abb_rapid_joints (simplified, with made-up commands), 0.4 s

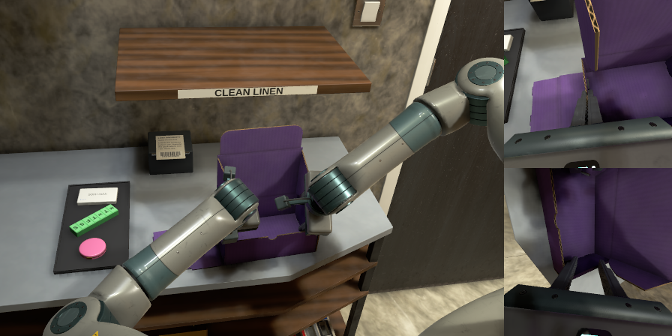R joints 105 19 -121 116 -123 80 -143, 643 -110 65, 58 -22 -78, 72 -30 62, 52. L joints 62 28 -67 106 41 -88 57, 689 87 19, 51 -10 -86, -19 -98 0, 2. Torso joints 666. Base. Camera -70 409 827, 72 -37 -59, -42 -90 6
T_ROB_R: MoveAbsJ [105.1,18.7,-121.4,115.8,-123.1,79.5,-142.5], v10, fine, tool0;
T_ROB_R: g_MoveTo 51.6;
T_ROB_L: MoveAbsJ [62.0,27.7,-67.5,106.3,41.5,-88.0,57.2], v10, fine, tool0;
T_ROB_L: g_MoveTo 2.3;
Set_torso [666.3];
Set_base [0.0,0.0,0.0];

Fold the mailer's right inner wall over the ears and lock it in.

T_ROB_R: MoveAbsJ [104.7,17.6,-121.7,113.6,-121.3,80.0,-143.3], v30, fine, tool0;
T_ROB_R: g_MoveTo 63.6;
T_ROB_L: MoveAbsJ [61.0,27.8,-68.0,105.3,41.4,-86.9,56.6], v40, fine, tool0;
T_ROB_L: g_MoveTo 0.2;
Set_torso [663.7];
Set_base [-0.1,0.0,0.0];
